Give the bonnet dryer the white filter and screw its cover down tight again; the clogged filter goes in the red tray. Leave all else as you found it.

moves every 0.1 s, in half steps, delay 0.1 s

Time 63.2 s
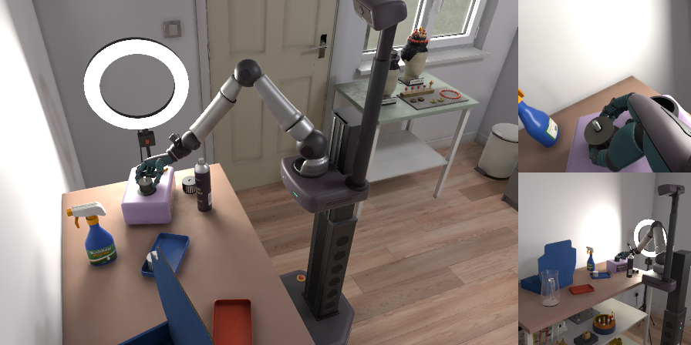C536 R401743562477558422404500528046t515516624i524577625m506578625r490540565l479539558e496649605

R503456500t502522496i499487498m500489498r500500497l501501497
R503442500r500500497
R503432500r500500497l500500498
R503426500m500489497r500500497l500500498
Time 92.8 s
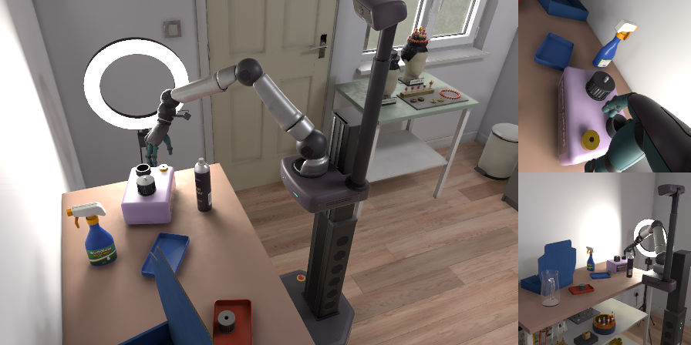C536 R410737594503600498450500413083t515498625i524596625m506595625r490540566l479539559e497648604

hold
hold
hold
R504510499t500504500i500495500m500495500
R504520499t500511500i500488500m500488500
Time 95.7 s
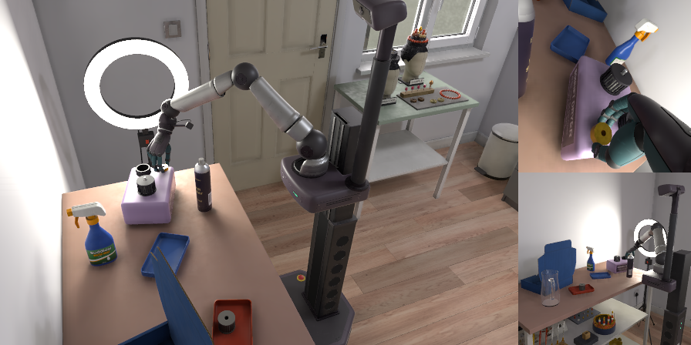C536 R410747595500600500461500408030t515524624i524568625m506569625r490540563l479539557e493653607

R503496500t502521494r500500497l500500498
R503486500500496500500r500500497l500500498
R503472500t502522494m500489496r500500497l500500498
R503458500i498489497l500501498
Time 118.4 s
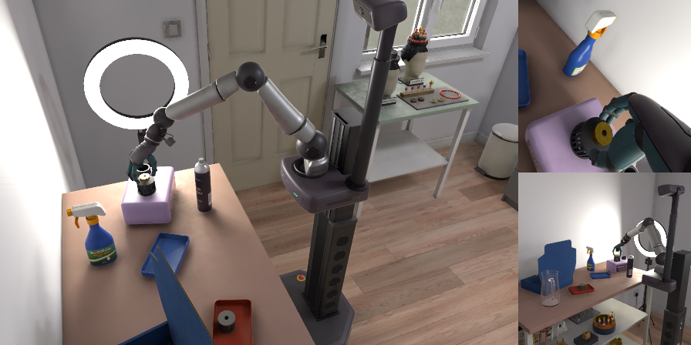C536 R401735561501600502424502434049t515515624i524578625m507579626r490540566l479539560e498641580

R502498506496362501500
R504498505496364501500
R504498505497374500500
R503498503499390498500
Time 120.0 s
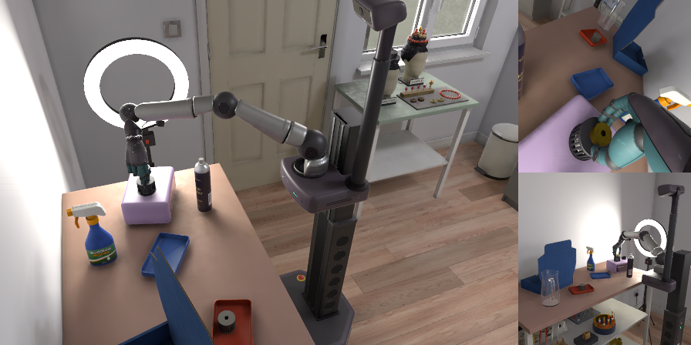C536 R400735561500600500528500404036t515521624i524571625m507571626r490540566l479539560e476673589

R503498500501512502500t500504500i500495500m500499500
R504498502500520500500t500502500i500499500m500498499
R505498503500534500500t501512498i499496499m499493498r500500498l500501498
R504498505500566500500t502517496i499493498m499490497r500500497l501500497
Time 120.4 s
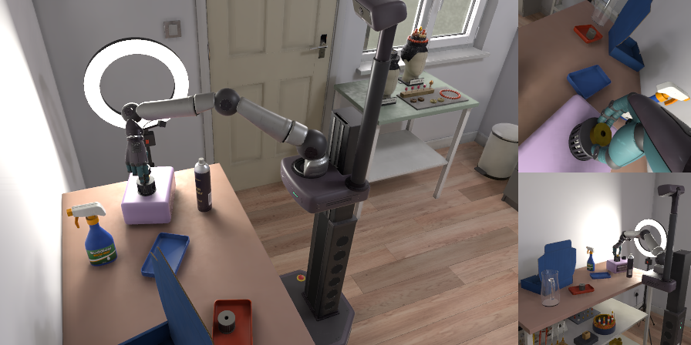C536 R400735561500600500521500402033t515522625i524569626m507570626r490540566l479539560e477670590

R504498505500598500500l501501497e568390505
R503496503500624500500t502518495i499491497m500489496r500500497l501501497
R503496503500636500500t502520495i499489498m500488496r500500497
R503494503501642502500t502522494i499488497m500486495l500500498
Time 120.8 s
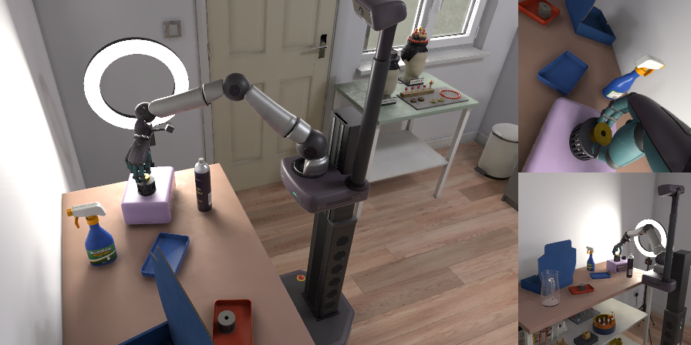C536 R400735561501600500472500404030t515524624i524568625m506569626r490540562l479540556e486656591

R501492502501642502500t503523493r500500497l500500498
R501492502501640502500m499486495l500500498
R501492502501634502500r500501497l500501498
R502490499501628502500
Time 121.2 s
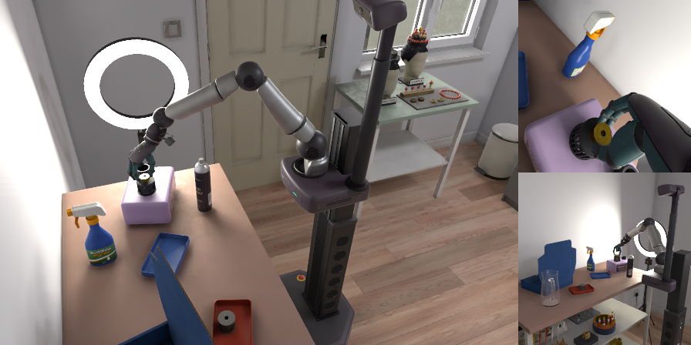C536 R400735561502600500414502449029t515524624i524567625m507569626r490540559l479540553e498641581

R502490499501622502500
R503492497501624502500r499501499l500501499e535548280
R503494497503626503500e527588274
R506494498503632503500
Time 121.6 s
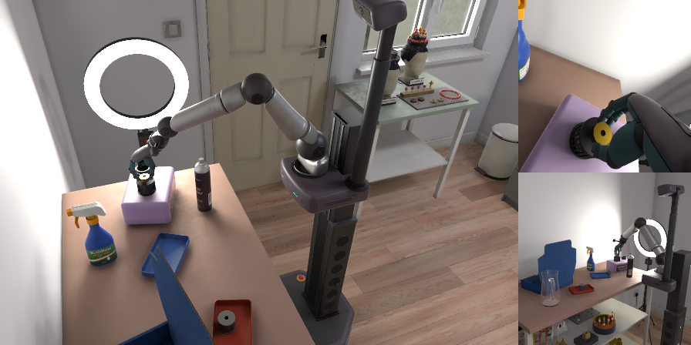C536 R400735561502600498401502514029t516524624i525568625m506569626r490542557l478541552e504640555

R506496498504636502500r500501499l500500499
R506498498504640502500
R507500499506642500500
R507500499504642499500
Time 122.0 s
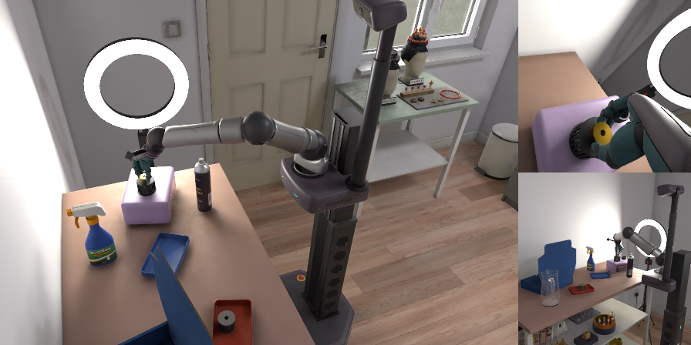C536 R400735561500600498435502576029t516524624i525568625m506569626r490542556l478542551e505659526

R506500500503642500500
R506500500502632499500
R503500500502616499500
R504498502500584497500
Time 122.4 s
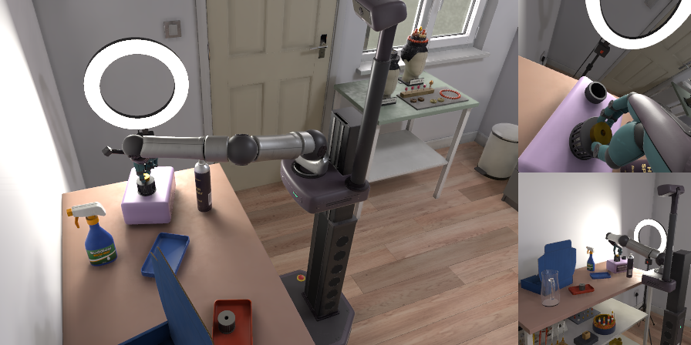C536 R400735561499600500503500600029t516525624i525568625m506569626r490542556l478542551e493678525

R504498502499550498500t501522493i497487496r500501500
hold
Rt501522494
Rt501522494i498489497m500488496
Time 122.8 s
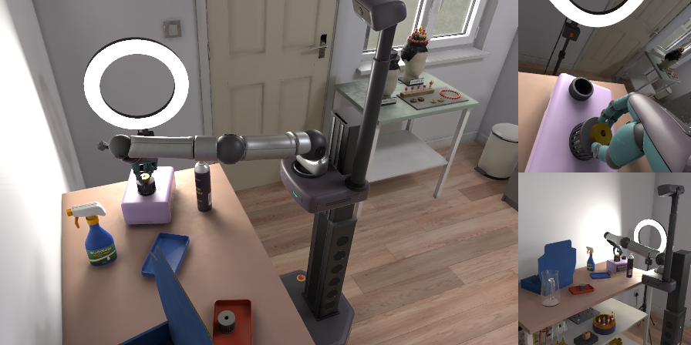C536 R400735561500600500532500595029t516524624i523568625m506568625r490543556l478542551e483685536

Rt501523493i499488496m500487495
Rt501521494i499489497m500488496
R504498499500498500500t500510498i499495499m499495498
R504498499500496500500t500499500i499501500m499500500
R504498499500490500500t500497500i499503500m499503500
R504498499500484500500t500496500i500504500m500504500
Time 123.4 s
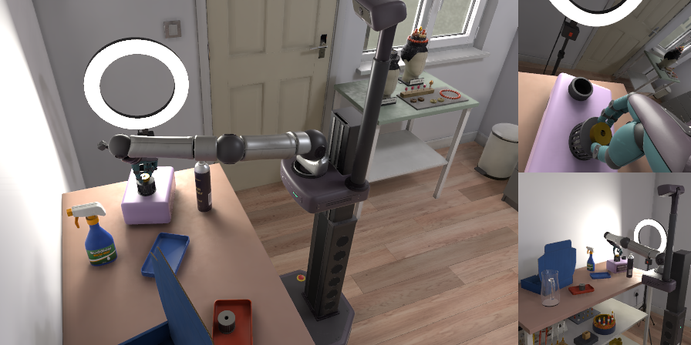C536 R400735561500600500532500595032t516522624i524569625m506570626r490543556l478542551e483685536

R506498500500468500500t499491500i500509500m500510500r500499502l500499501
R504498502500452500500t499493500i500510500m500508500r500498506l501498505e548476446
R504498502500424500500t499496500i500506500r500499504l500499504
R504498502500398500500i500501500m500501500r500497504l500499503
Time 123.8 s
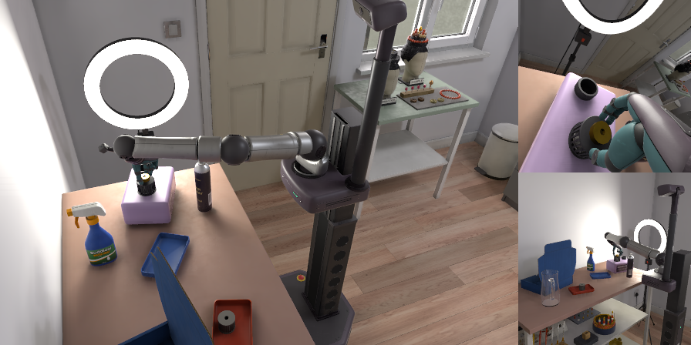C536 R400735561500600500514500599049t515515624i523579625m506579626r490542560l478540554e487682531

R504496502500378500500r500498504l501498503
R504496502501368502500t500501500
R501494502501364502500l501499503
R501494502501362502500r500500502
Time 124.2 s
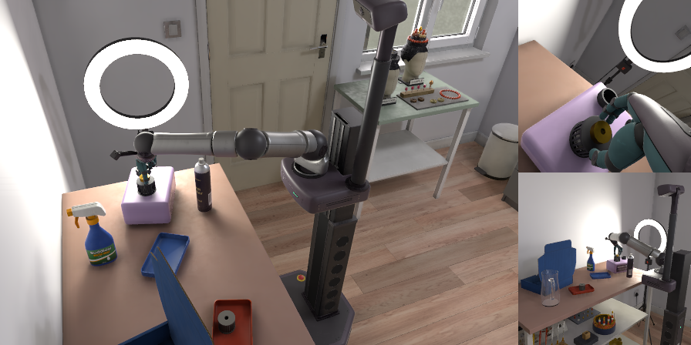C536 R400735561501600499454502589049t515515624i523579625m506579626r490539564l479538557e500671522

R500492503501362502500
R500492503500364503500r500501501l500501501
R500492503498370504500e493384688
R500490503498374504500e481414706
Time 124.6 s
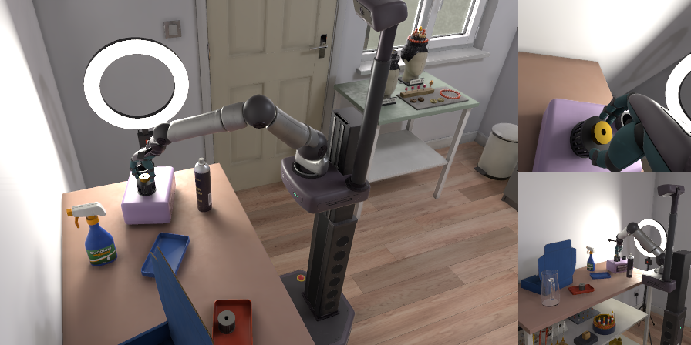C536 R400735561503600500406503535049t515515624i523579625m506579626r490540566l479539559e506650535

R500490503498376504500
R498490504500376506500
R500490506497372505500
R500492506495368504500
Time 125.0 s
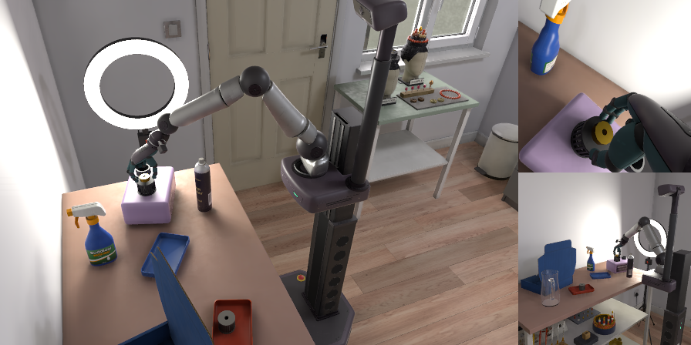C536 R401735561503600501405503470049t515515624i523579625m506579626r490540566l479539559e502639566

R501494504495364504500
R501496504494362502500
R502498506496362501500
R504498505496362501500e411620534
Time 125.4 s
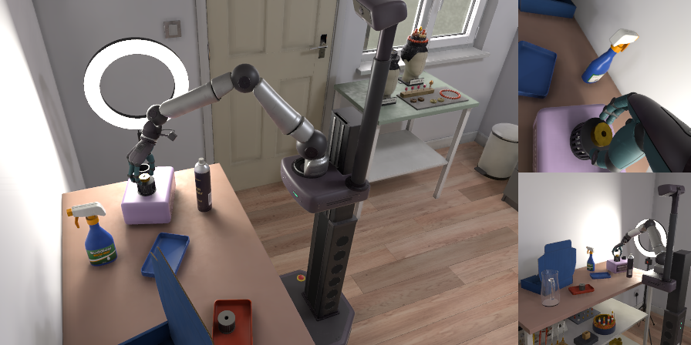C536 R400735561501600501448502414049t515515624i523579625m506579626r490540566l479539559e494646587

R504498505497370500500
R503498503497384500500
R504498502499412498500
hold
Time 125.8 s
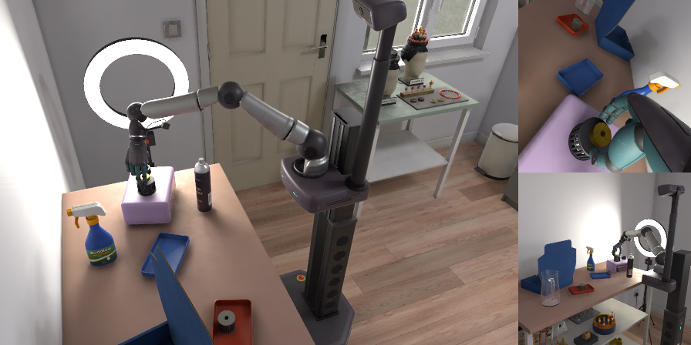C536 R400735561499600500514500401049t515515624i523579625m506579626r490540566l479539559e481664591

hold
hold
hold
hold
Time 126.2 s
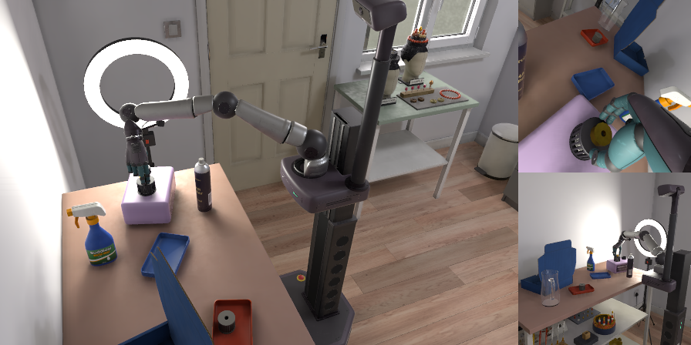C536 R400735561500600500529500404049t515515624i523579625m506579626r490540566l479539559e476673589

Rt500501500i500499500m500498500
R502500499t500505500i500495500m500494500
R502500499500504500500
R502500499500506500500t500504500i500495500m500494500
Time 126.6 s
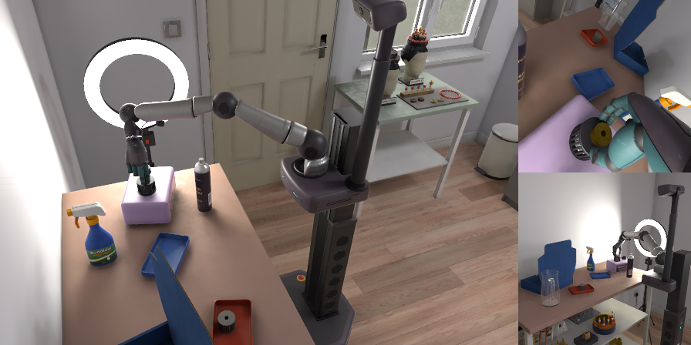C536 R400735561500600500529500404041t515519624i523575625m506574626r490540566l479539559e476673589

R503498500500508500500t500504500i500495500m500494500
R503498500500508500500t500504500i500495500m500494500
R504498502500510500500t500504500i500495500m500494500
R504498502500522500500t500499500i500495500m500499499
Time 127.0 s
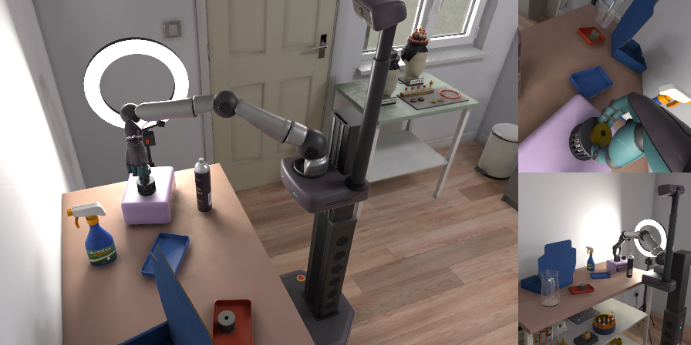C536 R400735561500600500526500403033t515521624i523570625m506569626r490540566l479539559e477672589

R504498502500536500500i500497500
R504498505500566500500t501512498i499495499m500493498r500500499l500500499
R504498505501592502500t502523494i499491497m500488496r500500497l500500497
R501498504500612503500t502524494i499490497m499487496l501500497
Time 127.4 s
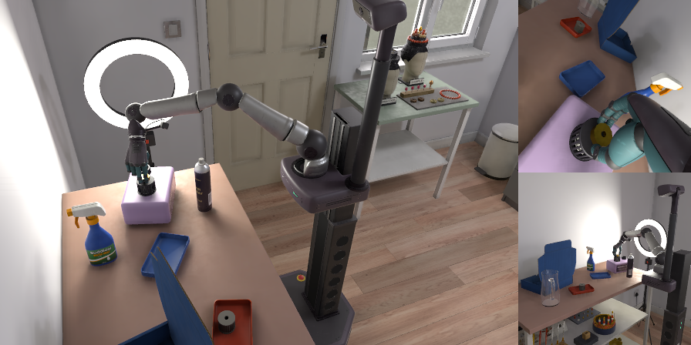C536 R400735561501600500504500400031t515523624i524567626m506569626r490540565l479539559e480666591

R503496503500620503500t502524493i498488496m499485494r500500497
R503496503498624501500t502527492i498487496m499484494r500500497l501501498
R501494502500624500500t502528491i498486496m500483494l501501498
R500494503500626500500r500500497l500500498e563430407
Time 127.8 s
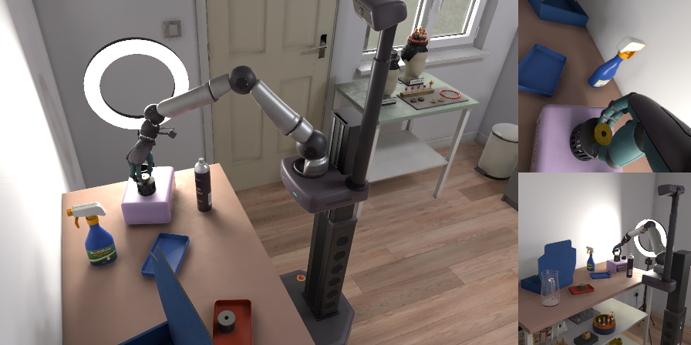C536 R400735561501600500444500417029t515524624i524567625m506568626r490540561l479540555e492649590

R501494502501624502500l500500498
R501494502501622502500m499483493r500501497l500500498
R501494502501616502500
R504496502501608502500
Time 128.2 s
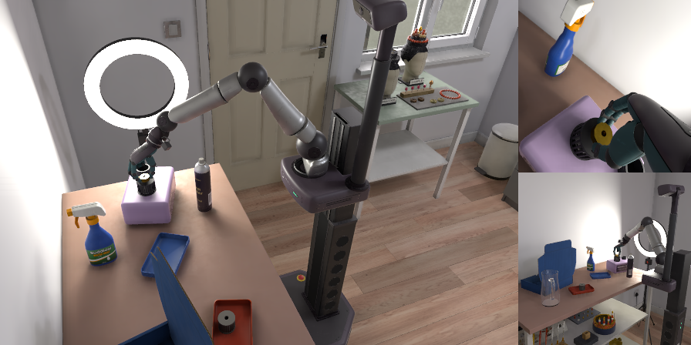C536 R400735561501600499405501469029t515524624i524567625m507569626r490541558l479540553e501639574

R504498502501596502500r499501498l500501499
R504498502503568503500
hold
R504498502503516500500t505527491r500501499l500501499
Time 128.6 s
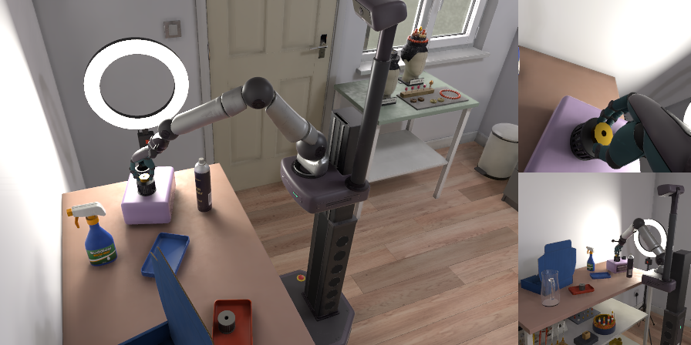C536 R400735561500600499401500517029t513525624i524567625m507569626r490542557l479541552e505641550

hold
hold
hold
R504498502502514499500
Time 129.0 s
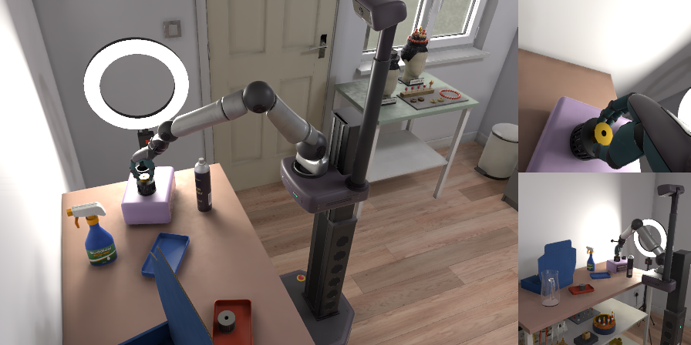C536 R400735561499600499402499521028t513525624i525567625m507569626r490542556l478542551e506643546

R504496502502528499500
R504498502502546499500
R504498502502558499500
R504498502502560499500t507527491m499482492r500501500
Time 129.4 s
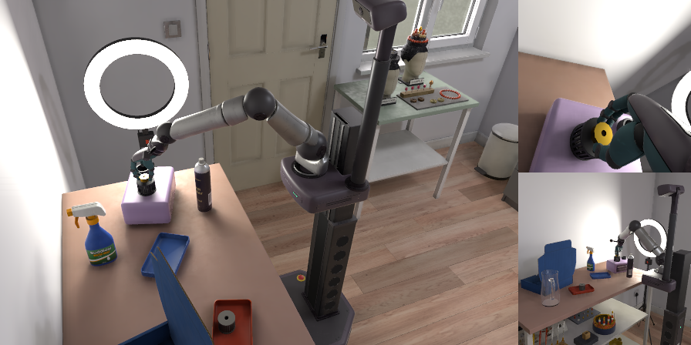C536 R400735561499600499407500535028t513525624i525567625m507569626r490542556l478542551e507646540

R504498502502554499500
R504498502502536499500
R504498502502520499500
hold
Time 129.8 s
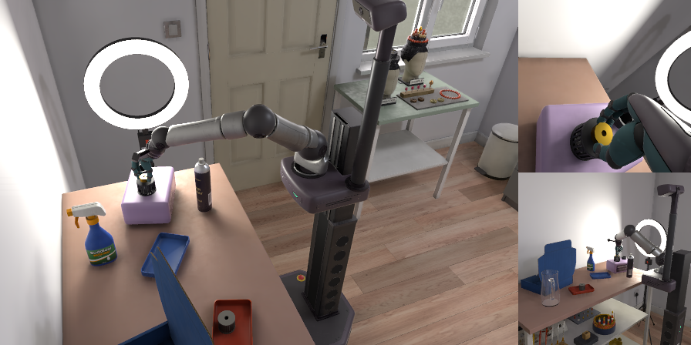C536 R400735561499600499419499558028t512525624i525567625m507569626r490543556l478542551e507654529

Rt510527491m499481492
hold
hold
R504498502500516497500
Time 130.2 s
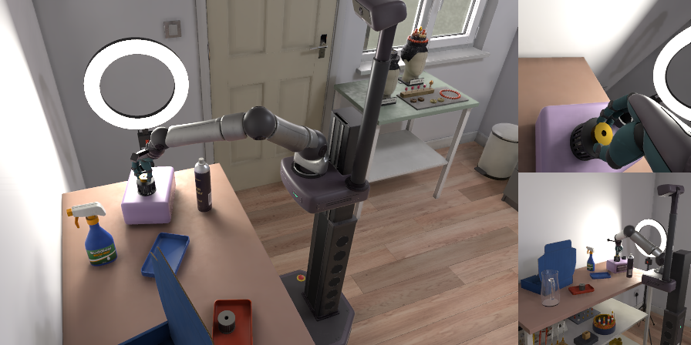C536 R400735561499600500420499560028t513525624i525567625m507569626r490543556l478542551e507656528

R504498502500532497500
R504498502502546499500t511527490
R506498500502550499500e483564462
R507498502502538499500
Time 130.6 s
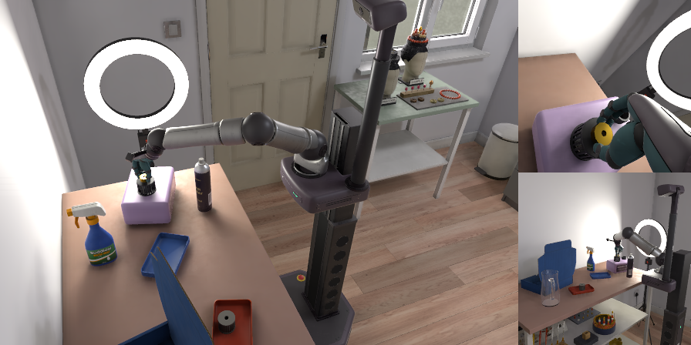C536 R400735561499600499430500571028t513525624i525566625m507569626r490543556l478542551e506659525

hold
hold
Rt513527491i496486495
hold
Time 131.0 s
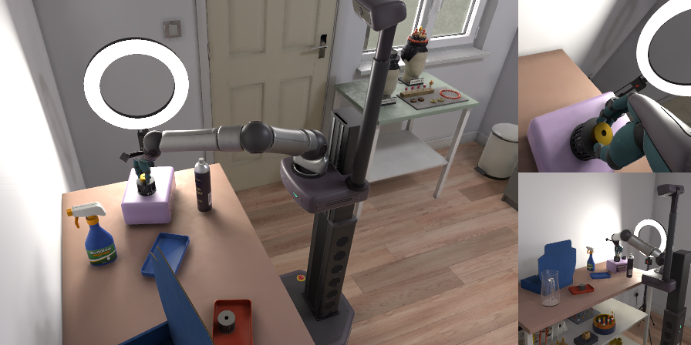C536 R400735561499600500439499579028t512525624i525566625m507569626r490543556l478542551e505665522

hold
R504498502t507514497i498493498m499490497
R503496500t500501500i501500500m500500501
Rt500498500i500502500m500502500
R503494500t501496500i500504500m500504500
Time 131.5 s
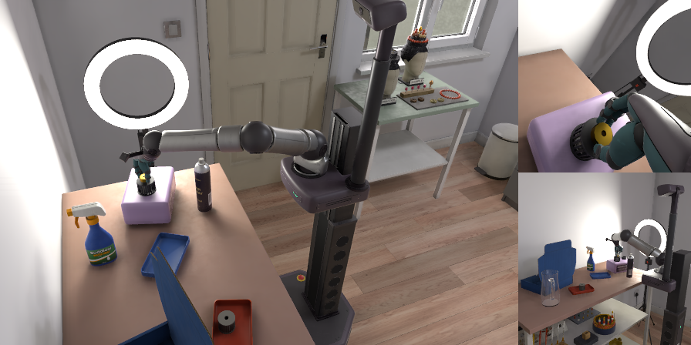C536 R400735561499600500440500580031t511523624i526567625m507570627r490543556l478542551e505665522

Rt502491500i500511500m500509499r500499502l500499501
R503492500t502479500i501524499m500521499r500500504l501497503
R503478500t502479500i498524499m499521499r500499504l501498505
R504456502i498515500m499514499
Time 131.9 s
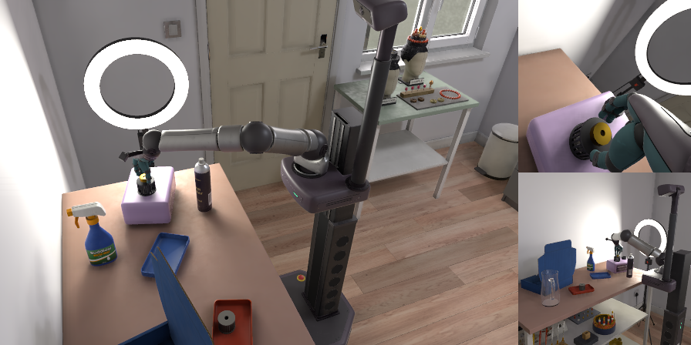C536 R400734561499600500440500580062t514509624i526586625m507586626r490543559l479539553e504665522

R517430504t501494500r500497504l500500502
R535412507i499500500m500501500r500498504l500501503
R564408511r500499504
R586414511r500500502l500500503
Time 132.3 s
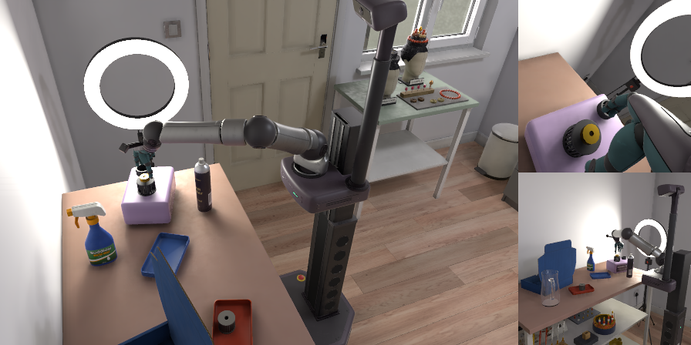C536 R403724561500600500440500580081t515499624i524595625m506595625r490540564l478540557e507661523

R590438513r500500502
R577462510
R552484508
hold
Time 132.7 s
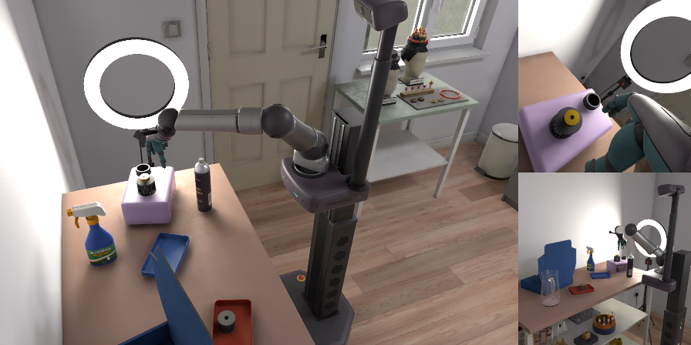C536 R416714562499600500440500580081t515499624i524594625m506595625r490540566l478539559e519651522

hold
hold
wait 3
R501498504
R500498506
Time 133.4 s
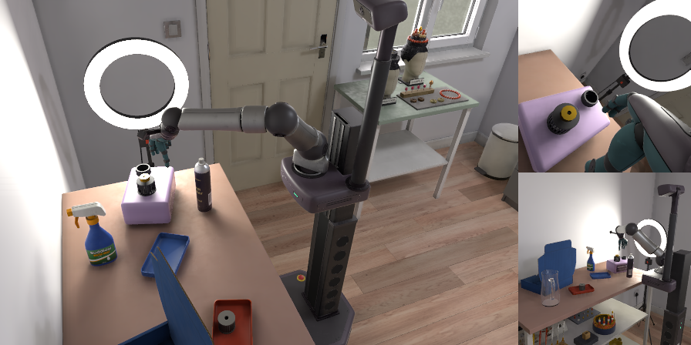C536 R418714563500600500440500580081t515499624i524594625m506595625r490540566l478539559e522649522

hold
hold
hold
hold
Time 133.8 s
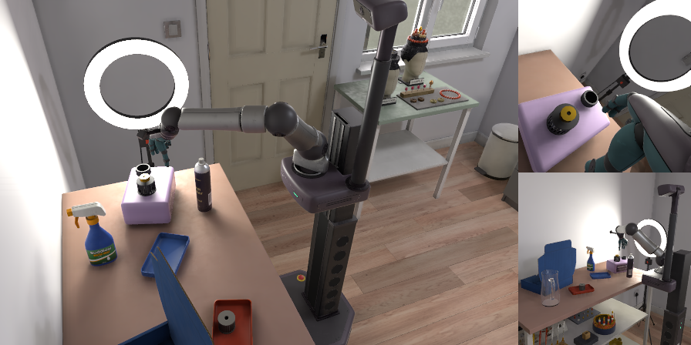C536 R417714563500600500440500580081t515499624i524594625m506595625r490540566l478539559e522649522

hold
hold
hold
hold
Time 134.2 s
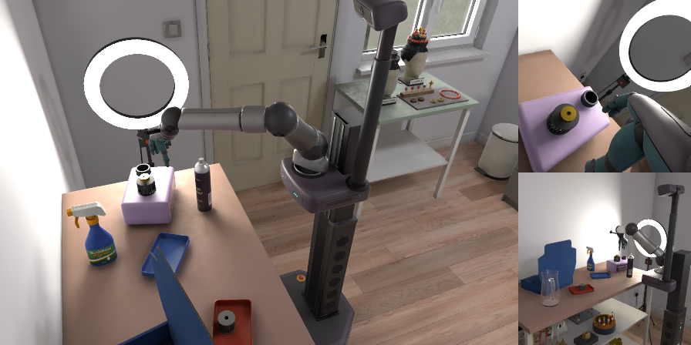C536 R417714563500600500440500580081t515499624i524594625m506595625r490540566l478539559e522649522

hold
hold
hold
hold
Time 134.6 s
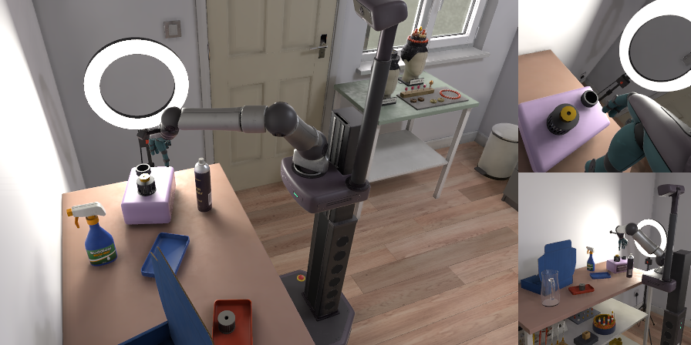C536 R417714563500600500440500580081t515499624i524594625m506595625r490540566l478539559e522649522

done
